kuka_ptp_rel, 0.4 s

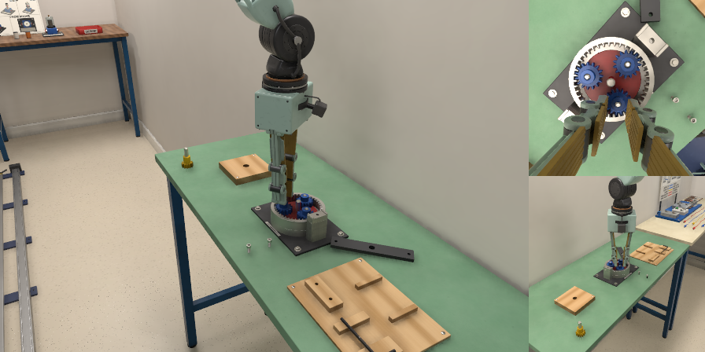R joints 15 43 102 0 36 -133, 789 -205 88, 0 0 -100, -89 -46 0, 27. Torso joints 155. Base. Camera 256 -854 575, 52 71 -47, 80 -59 0

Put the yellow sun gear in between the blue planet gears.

PTP_REL {A1 -5.21, A2 -3.22, A3 2.56, A4 0.51, A5 0.70, A6 -1.83}
GRIP(29.8)
